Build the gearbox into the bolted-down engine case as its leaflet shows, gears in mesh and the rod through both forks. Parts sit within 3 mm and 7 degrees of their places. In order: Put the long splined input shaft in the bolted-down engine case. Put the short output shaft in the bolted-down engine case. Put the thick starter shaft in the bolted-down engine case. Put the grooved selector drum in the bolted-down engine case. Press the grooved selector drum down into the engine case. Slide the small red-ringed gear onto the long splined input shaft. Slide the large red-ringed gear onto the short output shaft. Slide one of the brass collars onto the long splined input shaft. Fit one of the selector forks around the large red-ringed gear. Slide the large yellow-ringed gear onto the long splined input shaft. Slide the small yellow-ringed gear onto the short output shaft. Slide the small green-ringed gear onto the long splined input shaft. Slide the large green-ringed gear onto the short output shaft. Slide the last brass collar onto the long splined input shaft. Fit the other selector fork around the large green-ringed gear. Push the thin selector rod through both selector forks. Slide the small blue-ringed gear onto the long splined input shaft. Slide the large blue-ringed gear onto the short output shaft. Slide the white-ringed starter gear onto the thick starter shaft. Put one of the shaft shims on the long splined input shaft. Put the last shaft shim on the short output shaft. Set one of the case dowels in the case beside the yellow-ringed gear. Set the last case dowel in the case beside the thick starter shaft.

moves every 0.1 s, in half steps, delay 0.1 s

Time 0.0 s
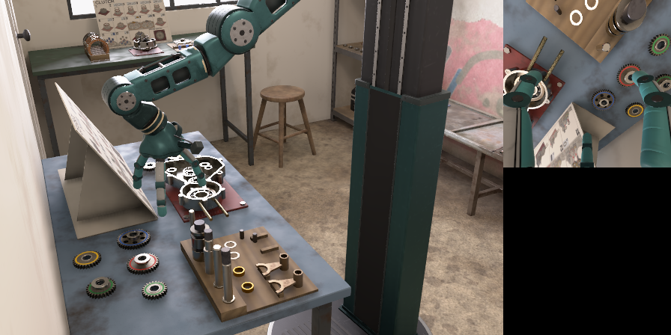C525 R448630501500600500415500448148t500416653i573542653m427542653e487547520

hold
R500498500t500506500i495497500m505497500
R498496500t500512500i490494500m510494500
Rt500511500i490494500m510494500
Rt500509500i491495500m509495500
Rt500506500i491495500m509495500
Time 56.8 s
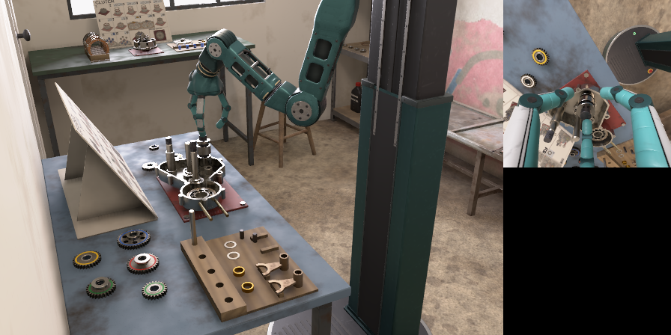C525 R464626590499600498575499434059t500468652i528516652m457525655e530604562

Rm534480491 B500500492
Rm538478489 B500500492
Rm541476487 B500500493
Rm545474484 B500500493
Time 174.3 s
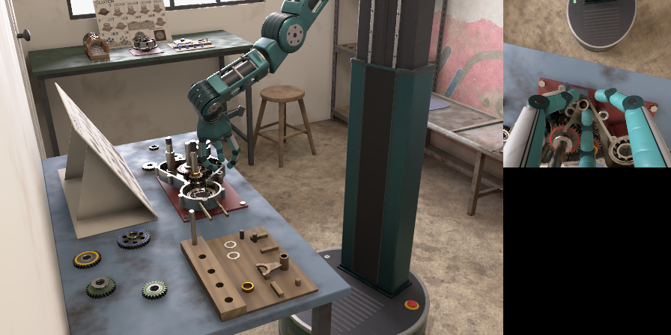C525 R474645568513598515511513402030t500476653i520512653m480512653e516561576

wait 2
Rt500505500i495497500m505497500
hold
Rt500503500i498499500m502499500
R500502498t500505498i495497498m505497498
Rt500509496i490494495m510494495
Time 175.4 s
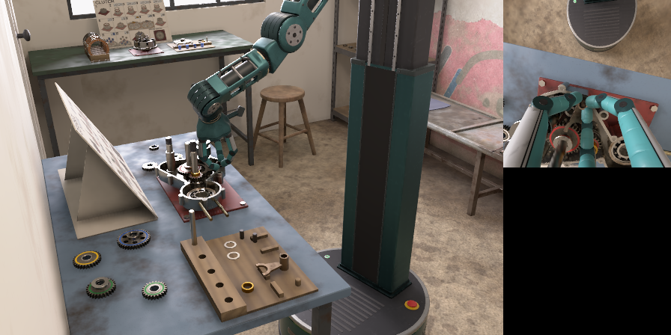C525 R474645568513598515511513402010t500482652i504502647m485508652e516560576

Rt500506498i503502501m508495496
Rt500504498i504502502m506496497
Rt500504499i505503503m505497498
Rt500503499
Rm505497498
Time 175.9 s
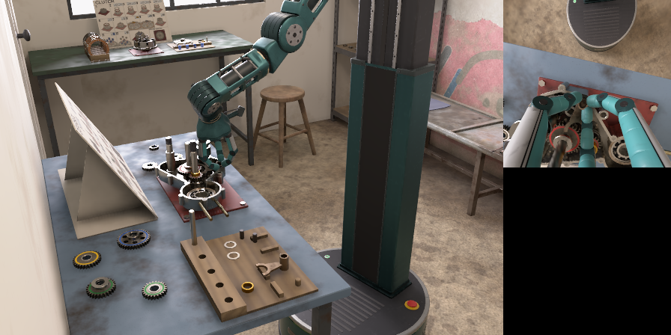C525 R474645568513598515511513402013t500482652i508505649m485509652e516560576

R500498500i502501501m504498498
R500494502t500502499
R500490502i502501500m503498498
R498488502i502501501
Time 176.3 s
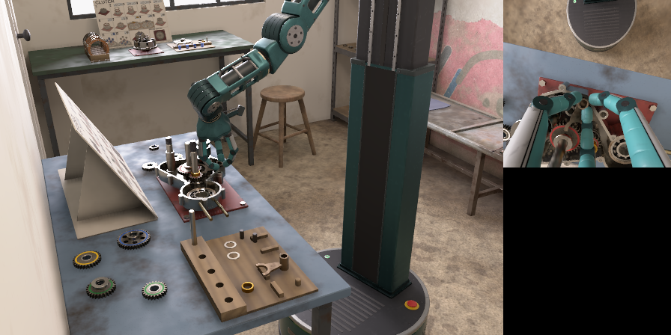C525 R474645568513598515511513402016t500481652i511506651m485509652e517561576

R498488502i501501500
R499488504t500505498i497498499m507496497
R497486505t500506498i495497498m508495496
R496490503t500507498i495497498m509495496
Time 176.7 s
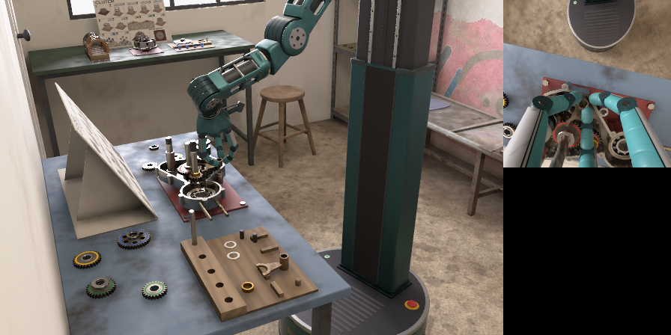C525 R473642569513598515511513402015t500482652i511506650m485509652e518563577

Rt500506498i498499498m508496496
R500498500t500504498i501501500m506497497
Rt500503498i503502501m504498498
Rt500502499i504502502m503498499
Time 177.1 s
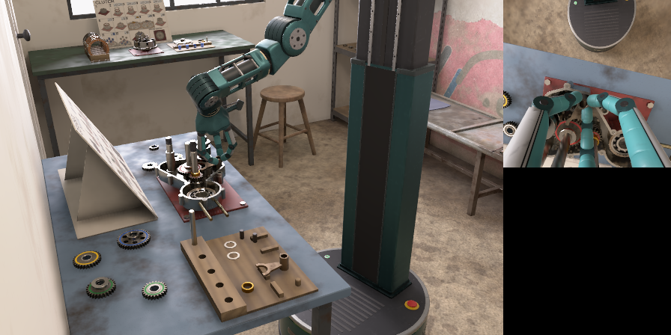C525 R473641569513598515511513402014t500482652i508505649m485509652e519563578

hold
Rt500505499i499499500m507496497
Rt500505498i498499499
hold
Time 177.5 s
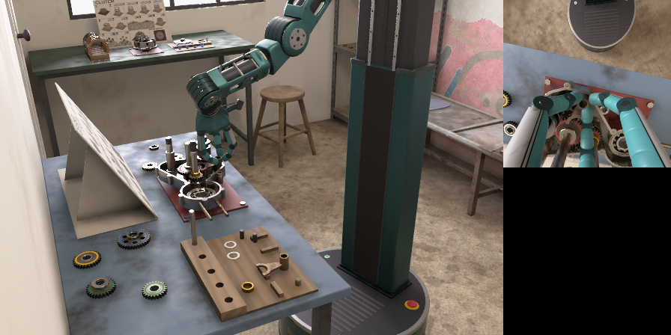C525 R473641569513598515511513402016t500482652i511506650m485509652e519563578

R500500500496500503500t500503499i501500501m505498498
R500500502491500504500t500502499i502501501m504498498
R503498504485500507500i503502502m503499499
R503496504483500507500t500502499m503499499
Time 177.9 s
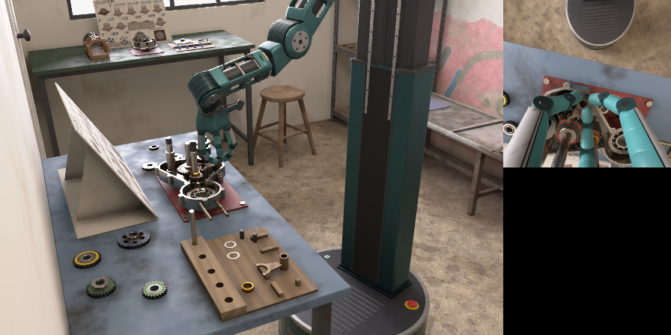C525 R473641569511599511511509401016t500481652i511506650m485509652e520565580

R501496504485500507500t500502500i502501501m502499499
R497498505489500504500t500501500
R494500503494502503500i501501500m502499499
R492502501498502500500
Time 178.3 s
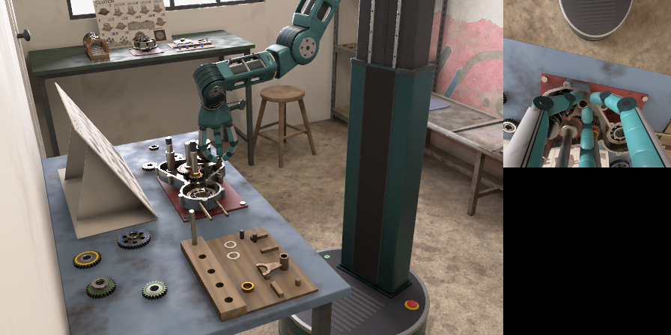C525 R473640570507600501511500401018t500481653i513507652m484509653e526571585

R490500500500502500500i501501500m502500499
R490500500500502500500
R492500501
R493500503500502500500
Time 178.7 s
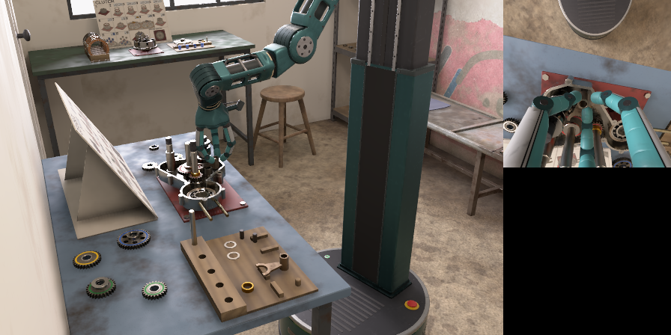C525 R471641570507600501509500400019t500481653i514508652m484509653e524570585

R492500501t500502499i499500500m503499499
Rm503499499
Ri499499500m504498499
Rt500502499
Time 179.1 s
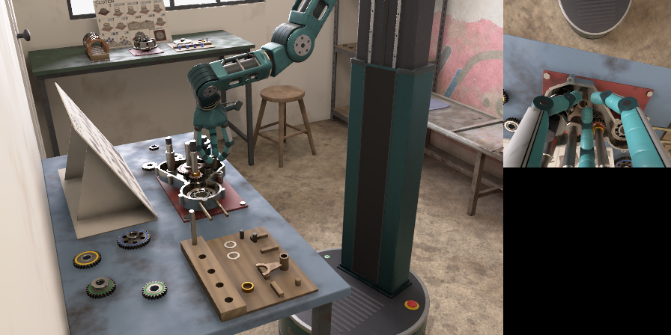C525 R470641570507600500509500400018t500481653i513508652m484509652e523569585

Rm503499499
Rm503499499
Ri501500500m502499499
Rm502500499
Rt500501499m502500499
R500500500502502500500
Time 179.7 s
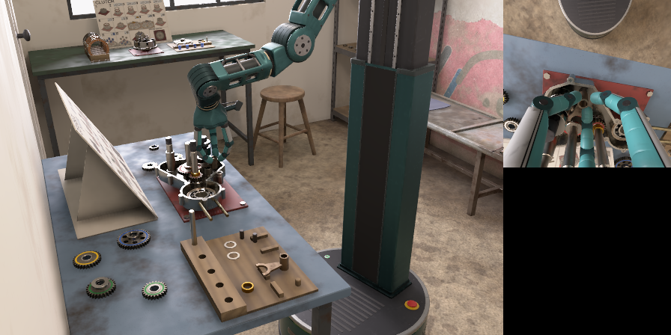C525 R470641570507600500509500400018t500481653i513508652m484509653e523569585

R498500500502504500500t500503499i499499499m504499498
R496498499500506500500t500506498i496498498m507497497
R496498499500506500500t500508497i493496497m509495496
R498500498500506500500m509495496
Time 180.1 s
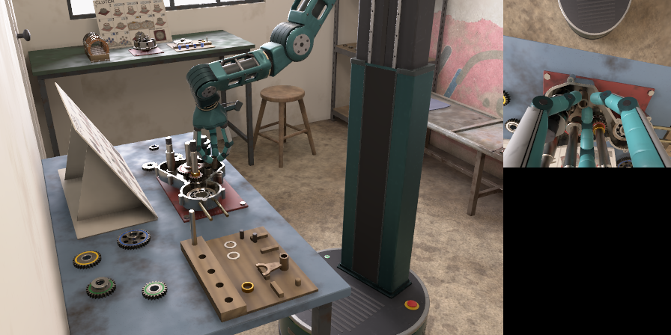C525 R469641570507600501506501400017t500482652i512507651m485509652e522568584

R498502500t500506498i497498499m508496497
R500502500t500505498i501501500m506497497
R500502500t500503499i503502501m504498498
Rm503499499
